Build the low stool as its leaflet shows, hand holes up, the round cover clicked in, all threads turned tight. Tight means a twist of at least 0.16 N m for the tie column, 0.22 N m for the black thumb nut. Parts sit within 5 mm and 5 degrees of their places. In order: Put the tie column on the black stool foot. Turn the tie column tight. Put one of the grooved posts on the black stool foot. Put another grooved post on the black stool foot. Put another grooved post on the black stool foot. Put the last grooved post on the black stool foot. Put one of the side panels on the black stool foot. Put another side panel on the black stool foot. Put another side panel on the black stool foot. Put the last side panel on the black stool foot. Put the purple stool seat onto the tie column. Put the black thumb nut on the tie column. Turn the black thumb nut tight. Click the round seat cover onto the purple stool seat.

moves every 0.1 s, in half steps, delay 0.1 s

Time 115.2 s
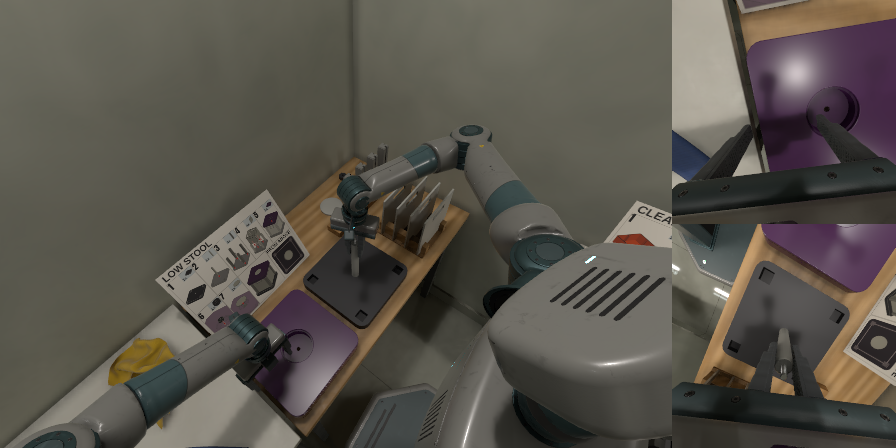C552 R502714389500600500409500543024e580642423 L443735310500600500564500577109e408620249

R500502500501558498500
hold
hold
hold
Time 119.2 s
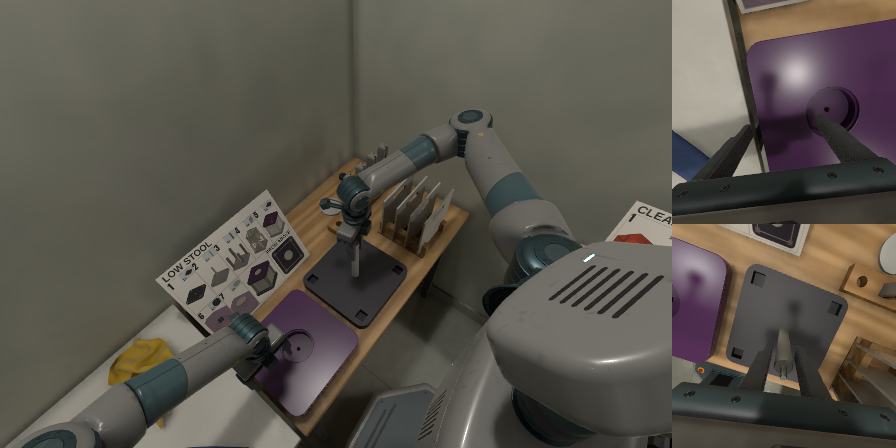C552 R502714390500600500547500588037e579631424 L443735310500600500564500577109e408620249

hold
hold
R501498498
R501498498500508500500
R501498498500544500500
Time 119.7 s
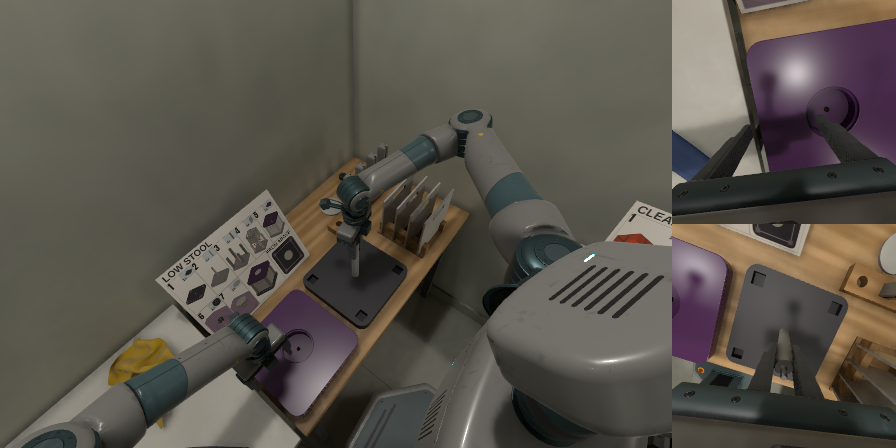C552 R502714389500600500547500588024e578632424 L443735310500600500564500577109e408620249

R501498498500584500500
R501498498500616500500
R501498498500630500500e498508499
R501498498500636500500
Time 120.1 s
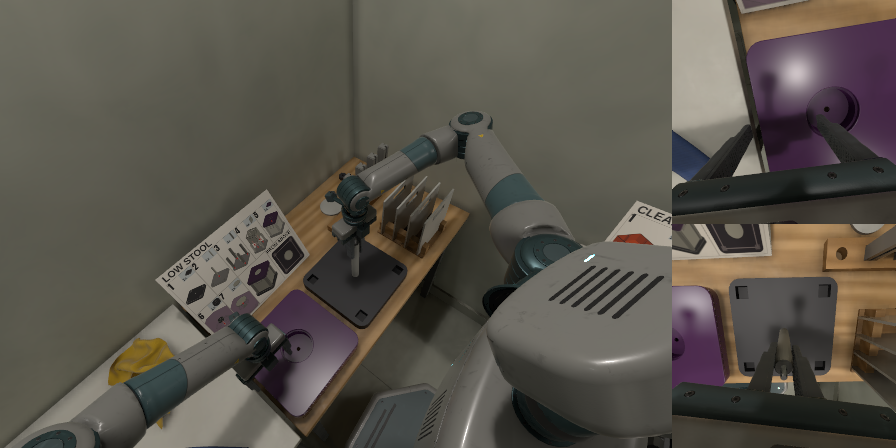C552 R502714390500600500581500559024e579633424 L443735310500600500564500577109e408620249

R501498498500636500500
R499498497501638498500
R499498497501638498500e497510501
R499498497500638500500
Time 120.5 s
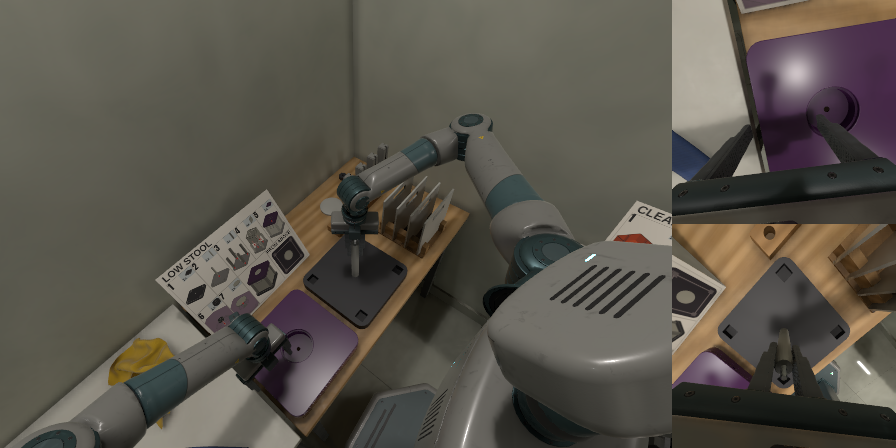C552 R502714390500600500597500477024e579635424 L443735310500600500564500577109e408620250

R499498497500636500500
R499498497501636498500
R499498497501638498500e496508500
R499498497501638498500
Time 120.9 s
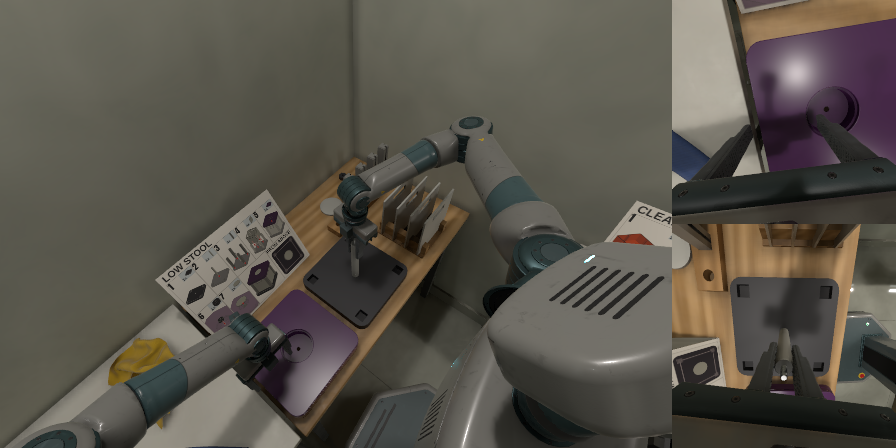C552 R502714389500600500561500421024e580636424 L443735310500600500564500577109e408620249

R499498497501638498500
R499498497501638498500
R499498497501638498500e496510500
R498498499501638498500
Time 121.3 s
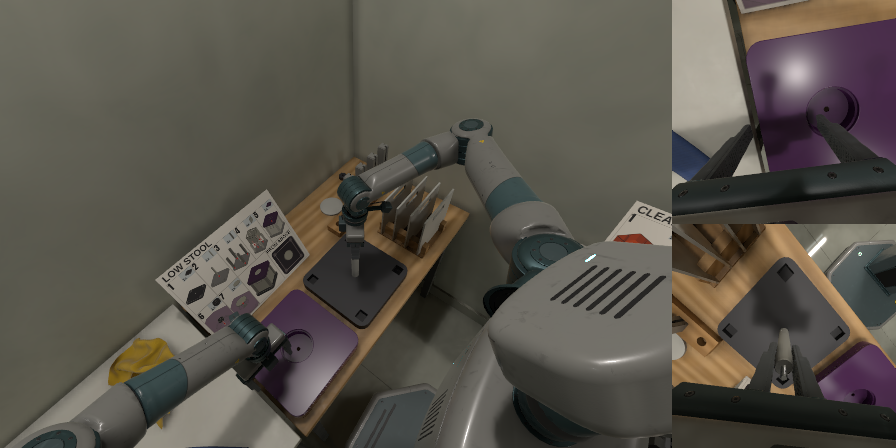C552 R502714389500600500488500401024e580638424 L443735310500600500564500577109e408620249

R498498499501636498500
R498498499500636500500
R500498500500636500500e497510498
R500498500500638500500
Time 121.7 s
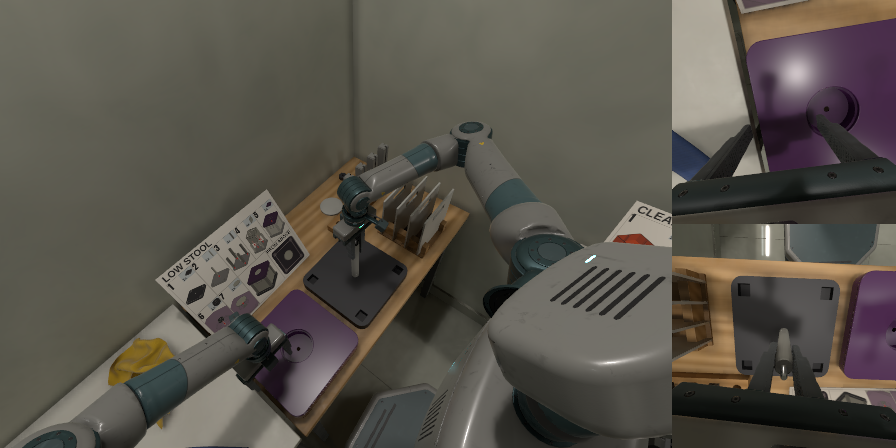C552 R502714389500600500417500444024e580640423 L443735310500600500564500577109e408620249

R500498500500638500500
R500498500500638500500e492506497
R500498500500638500500
R500498500500638500500
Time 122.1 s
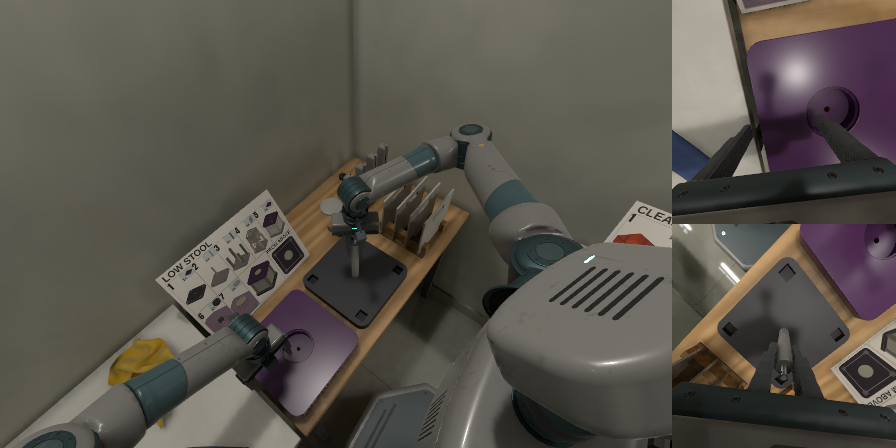C552 R502715389500600500400500509024e580641423 L443735310500600500564500577109e408620249

R500498500500630500500
R500498500500594500500
R500498500500554500500
hold
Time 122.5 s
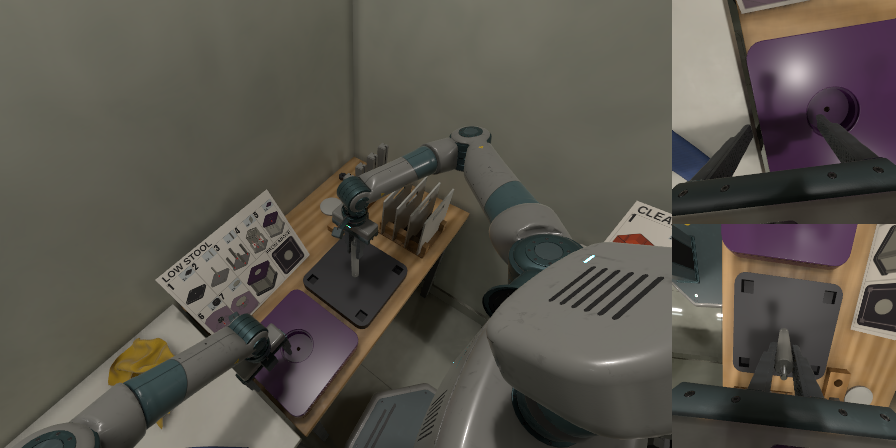C552 R502715389500600500426500568024e580643423 L443735310500600500564500577109e408620249

hold
hold
hold
R501498498500498500513
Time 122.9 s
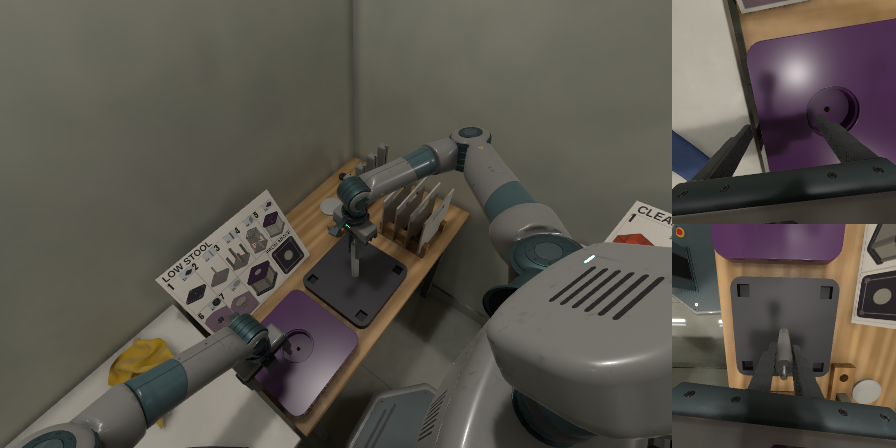C552 R502715389500600500431500572024e580643423 L443735310500600500564500577109e408620249

hold
R501498498
hold
R502498497500474500500
